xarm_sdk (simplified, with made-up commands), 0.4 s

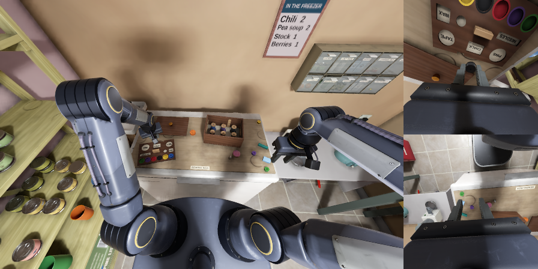R 291 -291 263, 0 0 -100, 0 100 0, 38. L 511 303 80, 24 12 -96, -45 89 0, 24. Base. Head 2 53. Camera 46 2 737, 60 2 -80, 4 -100 0
right.set_servo_cartesian([291.3, -290.8, 263.5, 180.0, 0.1, 179.8])
right.set_gripper_position(296)
left.set_servo_cartesian([510.6, 302.9, 79.9, -180.0, 15.6, -153.4])
left.set_gripper_position(185)
base.move(0.0, 0.0, 0.0)
head.move(2.1, 53.1)

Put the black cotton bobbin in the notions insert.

left.set_servo_cartesian([419.7, 270.6, 73.1, -179.8, 14.8, -164.8])
left.set_gripper_position(156)
